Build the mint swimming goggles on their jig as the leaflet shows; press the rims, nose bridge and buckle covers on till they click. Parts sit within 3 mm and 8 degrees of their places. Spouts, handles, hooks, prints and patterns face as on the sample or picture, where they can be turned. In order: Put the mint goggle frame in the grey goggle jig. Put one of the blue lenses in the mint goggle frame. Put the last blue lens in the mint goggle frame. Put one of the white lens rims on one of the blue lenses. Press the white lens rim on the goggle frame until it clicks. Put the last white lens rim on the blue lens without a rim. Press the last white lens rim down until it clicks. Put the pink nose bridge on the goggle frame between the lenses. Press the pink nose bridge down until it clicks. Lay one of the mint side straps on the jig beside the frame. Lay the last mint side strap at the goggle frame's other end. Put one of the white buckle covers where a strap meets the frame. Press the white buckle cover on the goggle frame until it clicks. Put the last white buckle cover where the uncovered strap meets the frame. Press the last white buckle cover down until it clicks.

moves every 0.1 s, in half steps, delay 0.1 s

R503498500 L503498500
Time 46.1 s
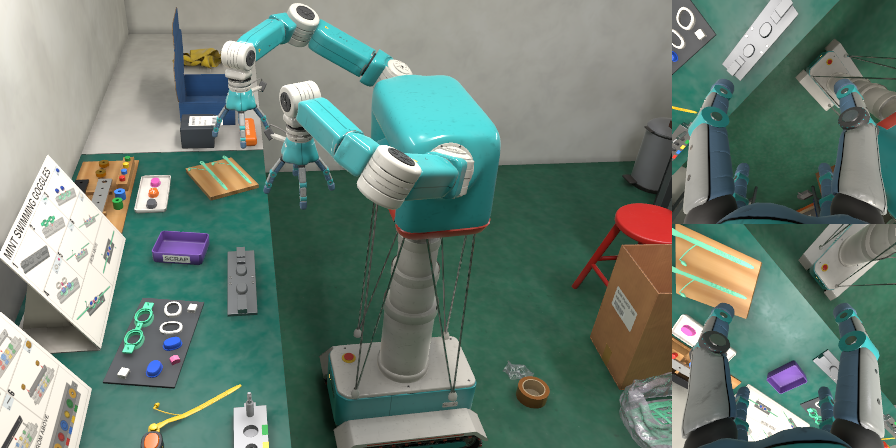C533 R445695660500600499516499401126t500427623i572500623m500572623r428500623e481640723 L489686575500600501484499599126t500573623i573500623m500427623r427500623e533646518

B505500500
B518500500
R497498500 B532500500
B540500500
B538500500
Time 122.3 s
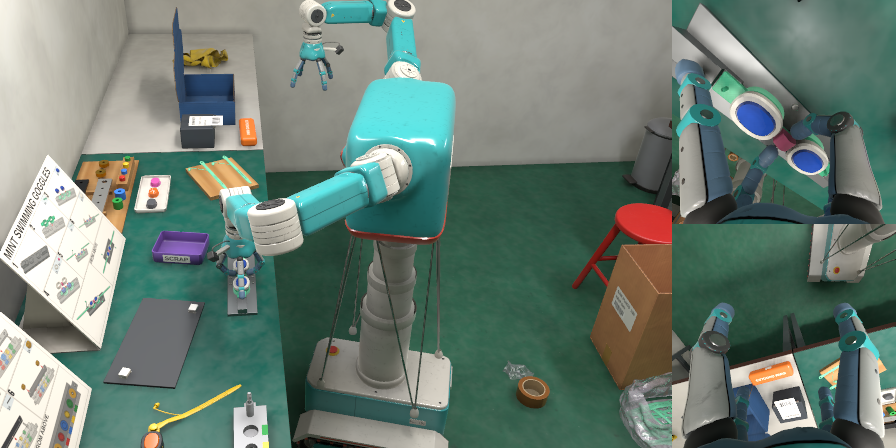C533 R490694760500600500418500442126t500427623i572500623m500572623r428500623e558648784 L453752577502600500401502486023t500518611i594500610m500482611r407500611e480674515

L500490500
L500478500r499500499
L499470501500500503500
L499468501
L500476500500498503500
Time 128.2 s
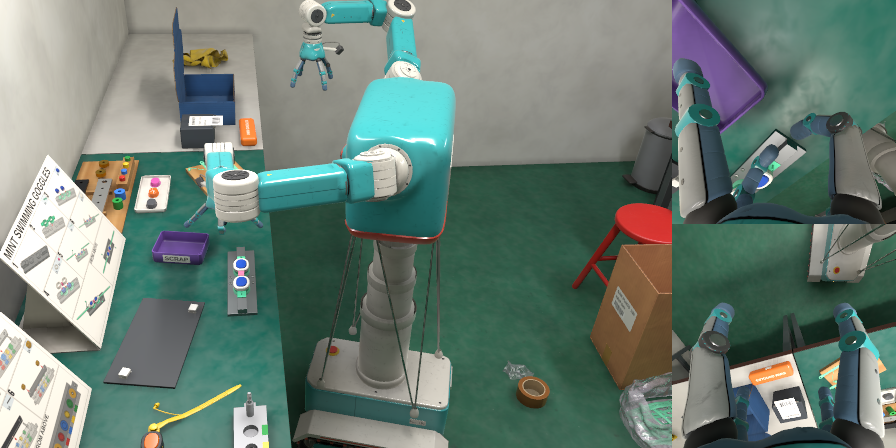C533 R489694760500600500418500442126t500427623i572500623m500572623r428500623e558648784 L437743616500600500501500600022t500518611i595500609m500482611r404500608e457676548

L477498558501544501500
L483498545501524501500
L489496530
L495496514
L499496504500500500500
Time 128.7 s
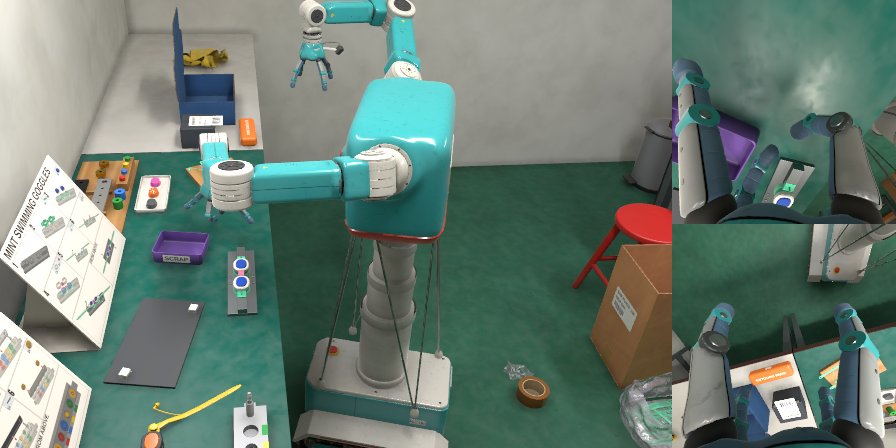C533 R489694760500600500418500442126t500427623i572500623m500572623r428500623e558648784 L432743629500600500532500595022t500518611i595500609m500482611r404500608e454678560

hold
hold
L503498500
B501500494
B502500483
B503500469
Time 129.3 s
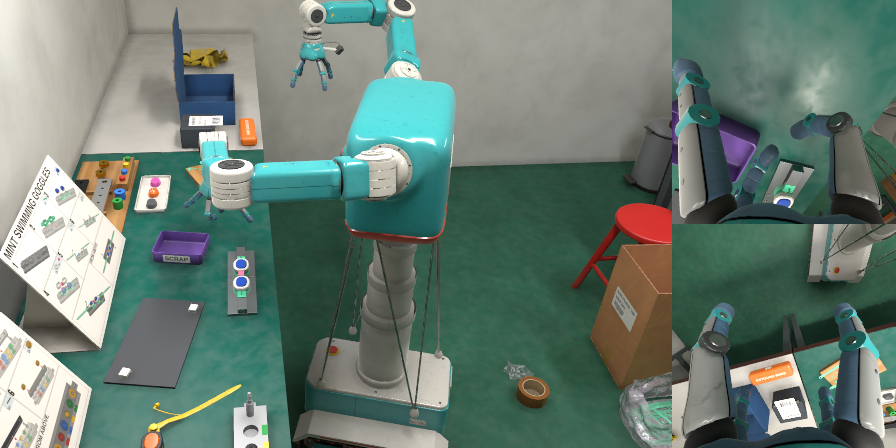C533 R490694760500600500418500442126t500427623i572500623m500572623r428500623e558648784 L432742630500600500532500595022t500518611i595500609m500482611r404500608e453678561

L503496503 B504499457
R504498501 B505497449
B505496440
R501498501 B507494433
L501498501 B508492432
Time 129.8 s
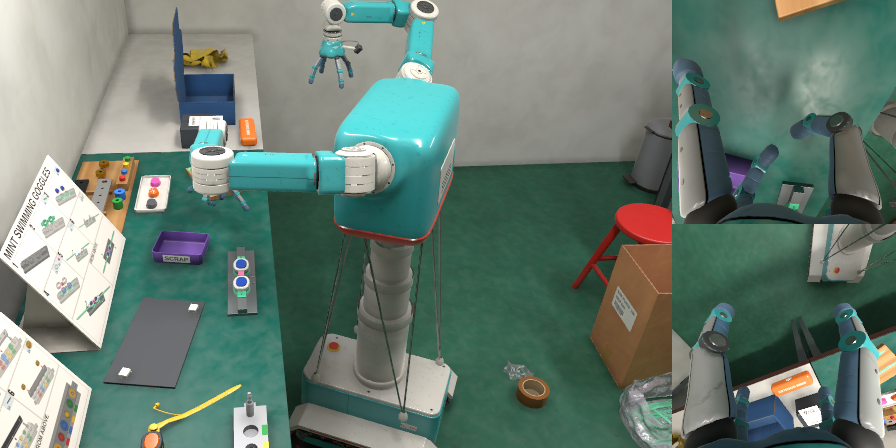C533 R508694768500600500410500457126t500427623i572500623m500572623r428500623e579648781 L429742650500600500548500588022t500518611i595500609m500482611r404500608e439678579

B508490433
B507487433
B508485432
B509482436
B509480443
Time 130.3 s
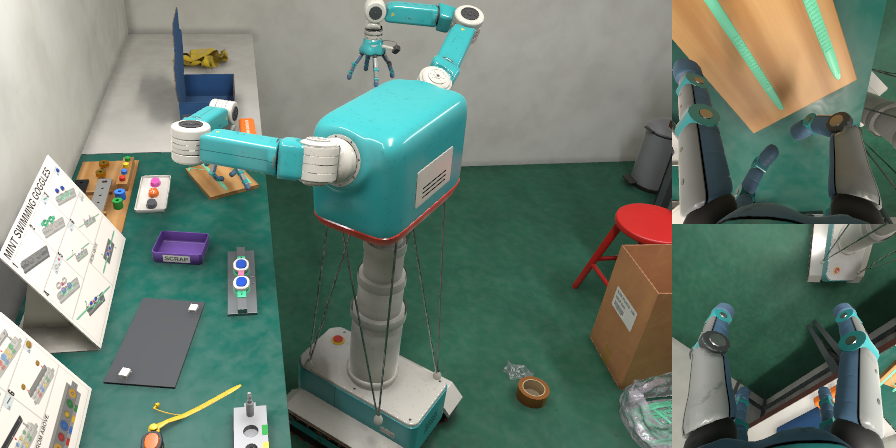C533 R542694775500600500401500484126t500427623i572500623m500572623r428500623e613648767 L432742684500600500571500571022t500518611i595500609m500482611r404500608e421678613

B508478455
B507476467
L499498499 B505474476
B504472487
R499498499 B502471493
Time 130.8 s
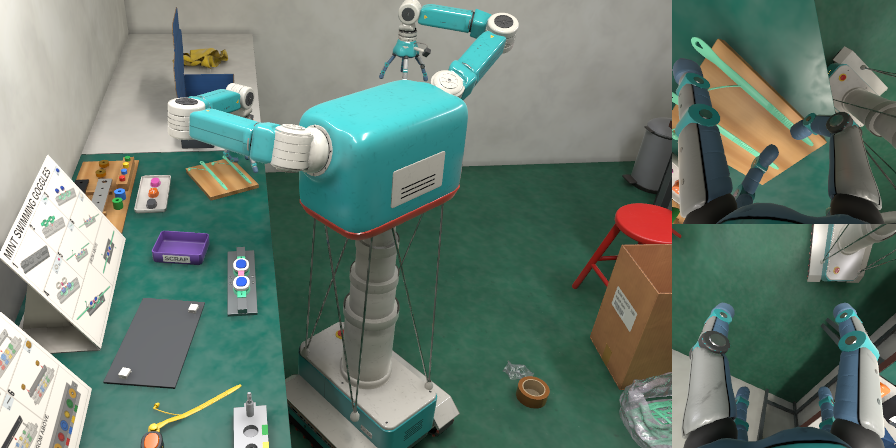C533 R565694775500600500400500505126t500427623i572500623m500572623r428500623e634648751 L439742709500600500584500554022t500518611i595500609m500482611r404500608e413678643

B500470502
L501496496
R500496497
hold
hold
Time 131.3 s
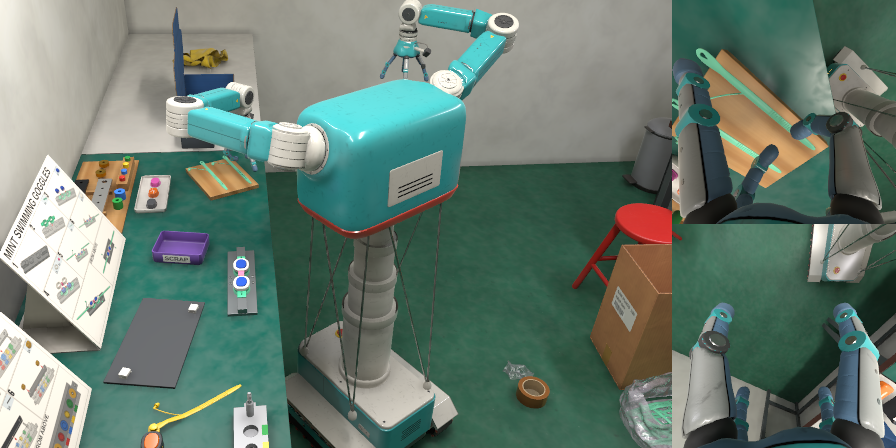C533 R566695776500600500400500507126t500427623i572500623m500572623r428500623e634648751 L438743711500600500585500553022t500518611i595500609m500482611r404500608e412678644

hold
hold
hold
L490496502 B500500500
L475498507
